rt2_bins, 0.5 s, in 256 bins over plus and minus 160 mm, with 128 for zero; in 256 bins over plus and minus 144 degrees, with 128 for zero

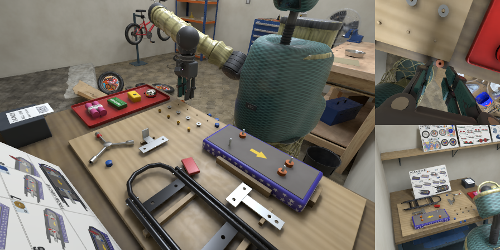R 458 -185 39, -1 -1 -100, 8 -100 1, 32. Camera 978 428 415, -55 -62 -56, -77 64 5

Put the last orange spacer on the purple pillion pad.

0 129 128 116 128 128 128 183
